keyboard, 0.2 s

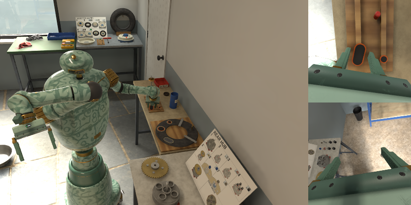R -416 687 666, 40 73 -56, -87 11 -48, 110. L 38 1104 1640, -4 92 39, 100 5 -3, 48. Base. Camera 1131, 3 54 84, 100 -5 0

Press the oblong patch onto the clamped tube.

L> a1 f1
